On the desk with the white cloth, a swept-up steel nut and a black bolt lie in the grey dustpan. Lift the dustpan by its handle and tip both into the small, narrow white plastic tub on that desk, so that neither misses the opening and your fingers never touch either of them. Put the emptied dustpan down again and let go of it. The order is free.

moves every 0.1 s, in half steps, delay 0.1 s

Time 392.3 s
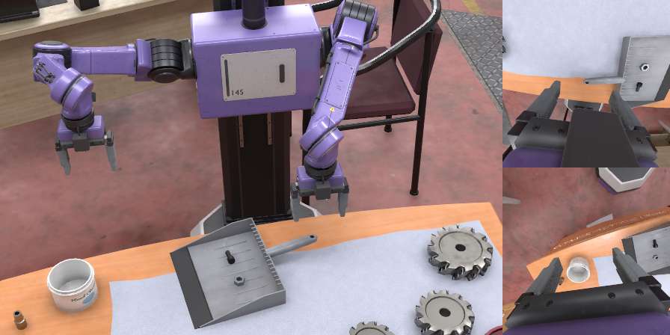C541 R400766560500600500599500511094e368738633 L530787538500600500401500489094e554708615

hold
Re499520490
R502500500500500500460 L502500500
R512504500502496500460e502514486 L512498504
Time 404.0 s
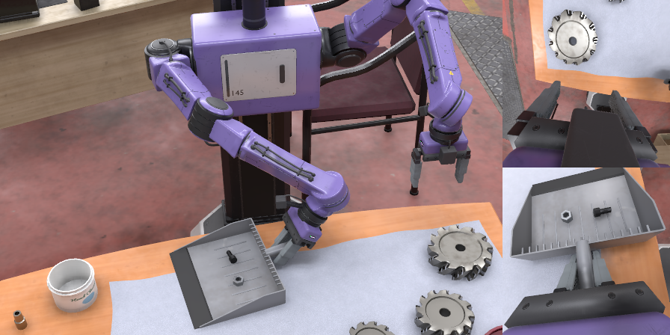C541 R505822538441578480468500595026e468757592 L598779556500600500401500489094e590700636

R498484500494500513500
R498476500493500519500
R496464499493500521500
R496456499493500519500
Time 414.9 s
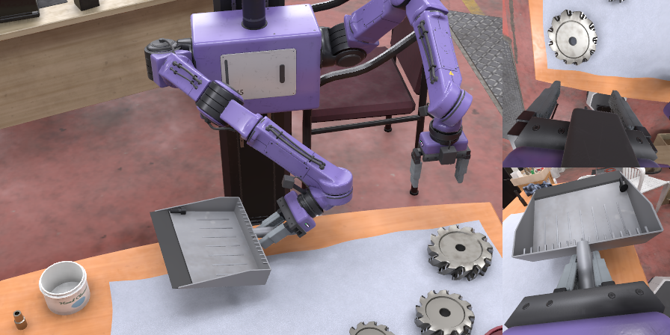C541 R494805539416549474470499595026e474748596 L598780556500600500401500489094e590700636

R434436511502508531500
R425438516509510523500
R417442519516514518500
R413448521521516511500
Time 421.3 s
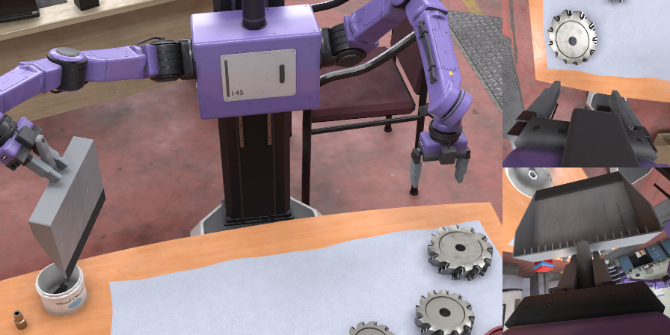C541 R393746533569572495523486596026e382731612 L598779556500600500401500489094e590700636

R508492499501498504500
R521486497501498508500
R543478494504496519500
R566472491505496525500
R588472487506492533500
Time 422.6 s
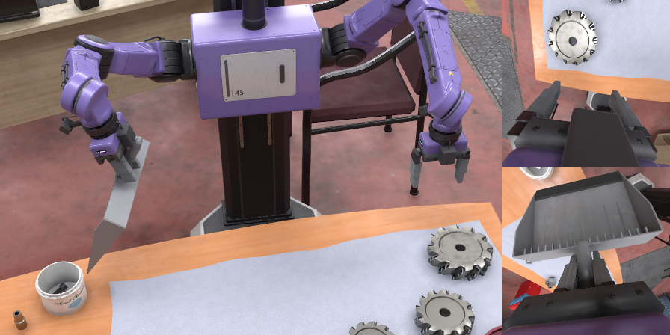C541 R434745530523597509509489599026e403718603 L598779556500600500401500489094e590700636

R609546516497478540500
R605554518495478538500
R602560520495480536500
R599568517494480533500
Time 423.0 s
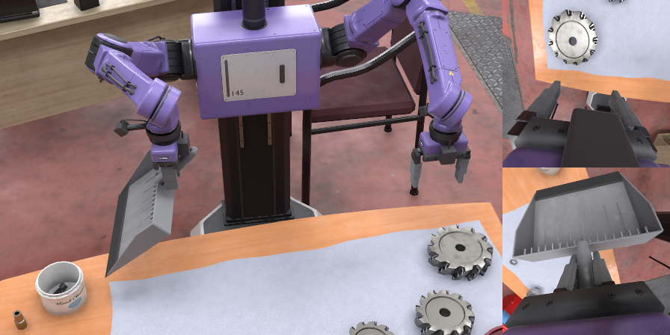C541 R453754532498600508498492600026e414716599 L598779556500600500401500489094e590700636

R597572515494482533500
R595580511494484531500
R594582508492486531500
R592588508492488529500
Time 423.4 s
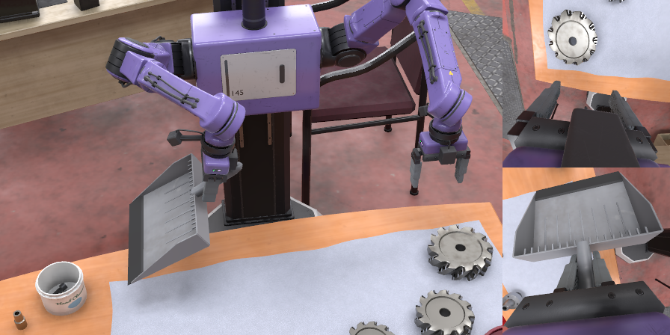C541 R471766534477597503488494599026e427717595 L598779556500600500401500489094e590700636

R590590508490486529500
R588592508490486529500
R584594507488486529500
R576596508488486529500
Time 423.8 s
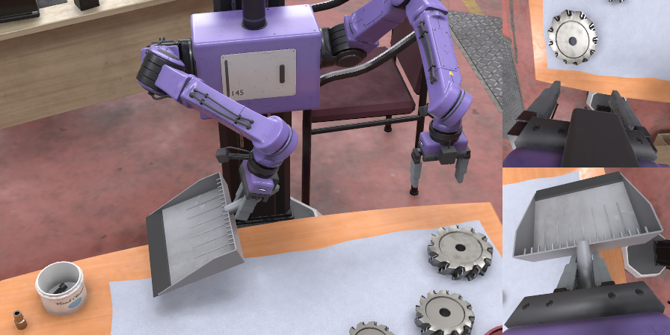C541 R487783536460592496481496598026e445724592 L598779556500600500401500489094e590700636

R568600507488488527500
R554604507489488525500
R542606505489490523500
R529600506491490519500
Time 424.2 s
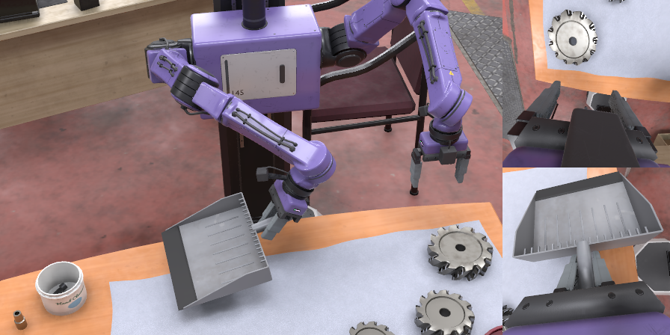C541 R499801537446583487474499597026e462736592 L598779556500600500401500489094e590700636

R520588505492492515500
R512568504495494509500
R506550501
R502528500497498504500
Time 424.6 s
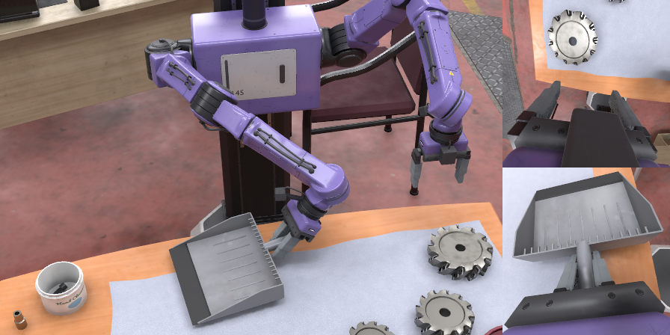C541 R504817538440577480469501595026e471748594 L598779556500600500401500489094e590700636

R500514500
hold
R500504500500500498500
hold
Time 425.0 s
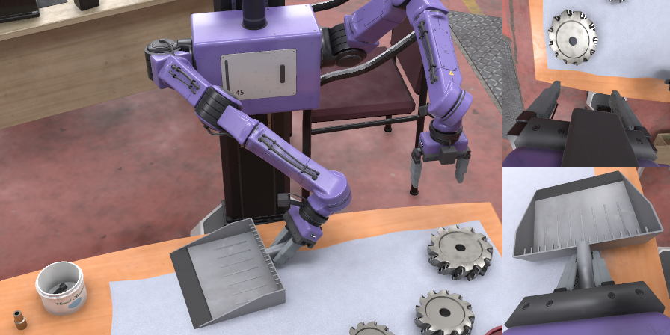C541 R504821538438576479468501595026e473751595 L598779556500600500401500489094e590700636

hold
hold
R500500500500500500532
hold
hold
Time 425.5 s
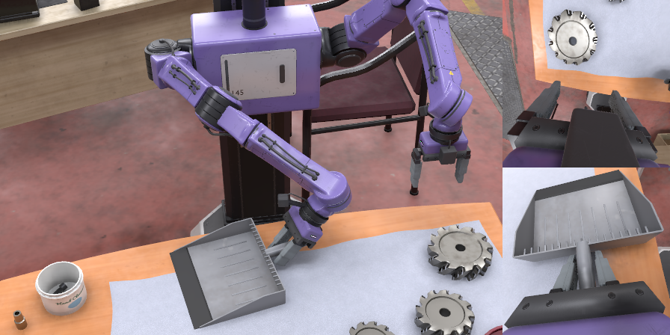C541 R504821538438576479468501595050e473752595 L598779556500600500401500489094e590700636

hold
R502494500500500498500
R504484501501500496500
R510466503503500490500
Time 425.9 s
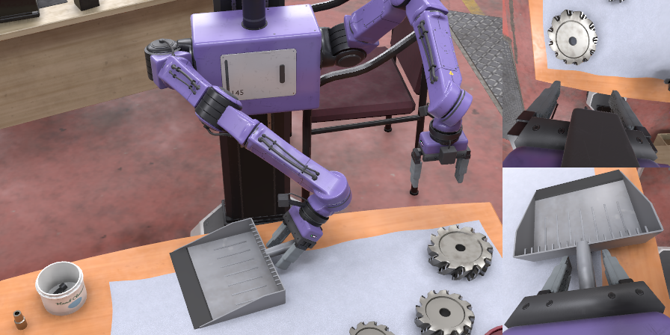C541 R504821538439576479468501595058e473752595 L598779556500600500401500489094e590700636

R517444506504500486500
R523424507506500483500
R527414510507500481500
R527410510507502479500
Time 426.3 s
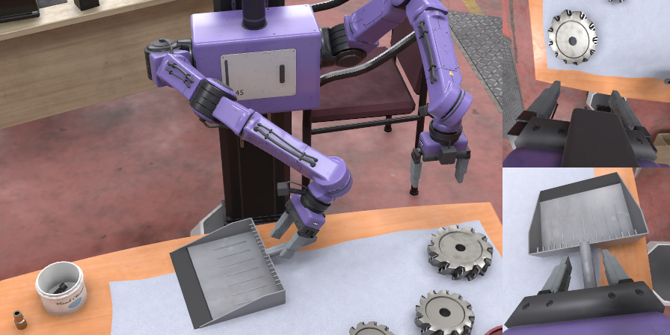C541 R508811539445581481468501595058e470745594 L598779556500600500401500489094e590700636

R525414509507502479500
R521424507506500483500
R517444506506500487500
R512464504
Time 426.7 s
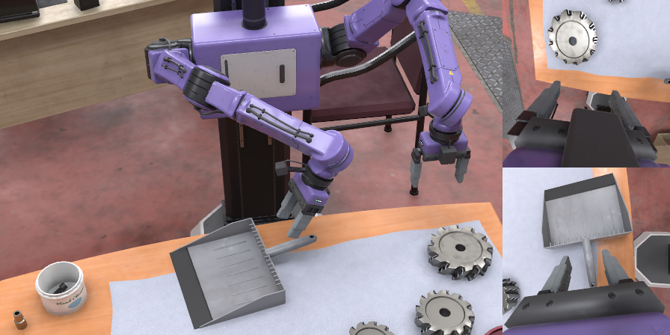C541 R512796540455588484469501595058e467736594 L598779556500600500401500489094e590700636

hold
hold
hold
hold
R500500502
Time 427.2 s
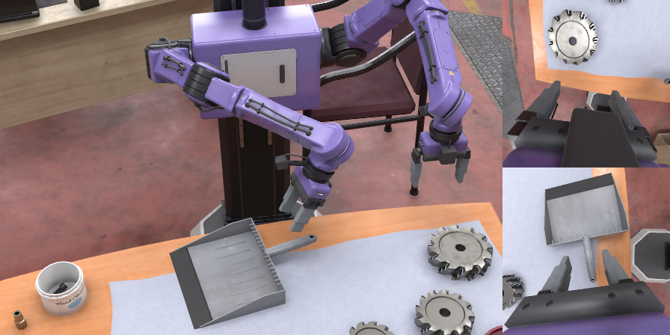C541 R513793541457589485469501595058e467734595 L598779556500600500401500489094e590700636

hold
hold
hold
hold
hold
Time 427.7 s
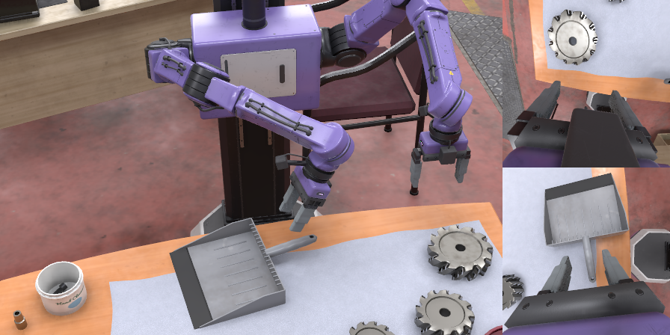C541 R513793541457589485469501595058e467734595 L598779556500600500401500489094e590700636

hold
hold
hold
hold
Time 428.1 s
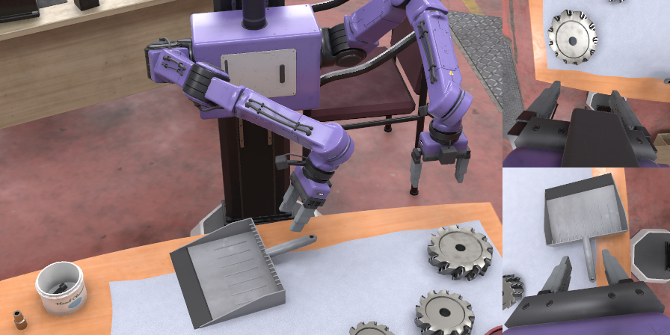C541 R513793541457589485469501595058e467734595 L598779556500600500401500489094e590700636

done
